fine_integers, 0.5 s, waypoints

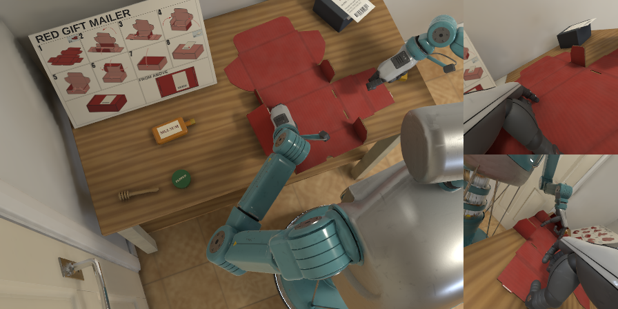R 401 -202 827, 1 10 -99, 1 99 10, 25, tips 16 19 107, 16 74 108, 6 44 74. L 415 78 792, 1 -25 -97, -100 1 -1, 75, tips 15 16 121, 15 -104 124, 6 -44 74. Base. Camera 41 438 2139, 26 -13 -96, -42 -91 1
40138,-20240,82702,121,31316,1567,2504,1588,1893,10668,1631,7431,10772,614,4362,7439,41459,7815,79158,20761,-21059,2757,7514,1504,1614,12100,1504,-10444,12370,622,-4354,7414,0,0,0

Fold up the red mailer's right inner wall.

38157,-22469,79409,136,31369,1404,2449,1582,1890,10672,1636,7416,10719,616,4358,7456,41114,7865,77663,20825,-21074,2624,5963,1293,570,12323,1476,-9002,12704,620,-4355,7424,-15,-14,1
